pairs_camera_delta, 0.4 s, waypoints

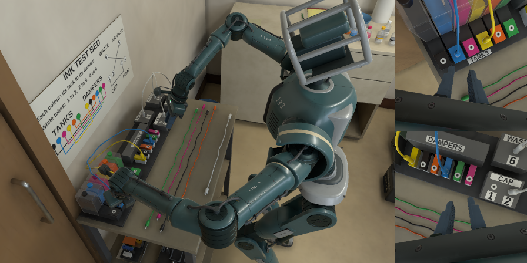R -121 -36 1288, -35 73 59, -25 -68 69, 25. L -246 228 1040, -19 44 87, 81 -43 40, 25. Base. Camera 986, -3 -71 -71

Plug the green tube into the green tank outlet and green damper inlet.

R: position x=+36 y=-45 z=+37 rotation rx=+7.1 ry=+0.9 rz=-24.8 | L: position x=+25 y=+0 z=-19 rotation rx=-16.3 ry=+17.3 rz=+4.3 | base forward=+0 left=+0 turn_left=+0.0
